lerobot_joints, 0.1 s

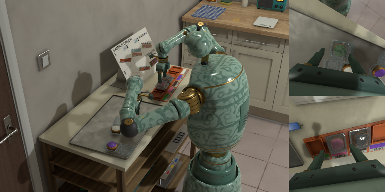R joints 129 50 -117 120 129 -92 87, 448 -224 81, 0 0 -100, 8 -100 0, 79. L joints 83 55 -64 130 136 -132 -47, 405 221 74, 0 -1 -100, -22 98 -1, 76. Torso joints 236. Base. Camera -431 1733 1275, 39 -76 -53, -89 -45 -1
{"right_j1.pos": 128.6, "right_j2.pos": 50.3, "right_j3.pos": -116.7, "right_j4.pos": 119.8, "right_j5.pos": 128.8, "right_j6.pos": -92.0, "right_j7.pos": 87.4, "right_grip.pos": 72, "left_j1.pos": 82.9, "left_j2.pos": 54.5, "left_j3.pos": -63.6, "left_j4.pos": 130.1, "left_j5.pos": 135.8, "left_j6.pos": -131.5, "left_j7.pos": -46.9, "left_grip.pos": 69, "t1.pos": 236.3, "forward.pos": 0.0, "left.pos": 0.0, "turn_left.pos": 0.0}

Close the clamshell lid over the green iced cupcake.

{"right_j1.pos": 128.6, "right_j2.pos": 50.3, "right_j3.pos": -116.7, "right_j4.pos": 119.8, "right_j5.pos": 128.8, "right_j6.pos": -92.0, "right_j7.pos": 87.4, "right_grip.pos": 72, "left_j1.pos": 78.1, "left_j2.pos": 55.8, "left_j3.pos": -62.4, "left_j4.pos": 130.6, "left_j5.pos": 131.0, "left_j6.pos": -129.9, "left_j7.pos": -49.8, "left_grip.pos": 69, "t1.pos": 236.3, "forward.pos": 0.0, "left.pos": -0.1, "turn_left.pos": 0.0}
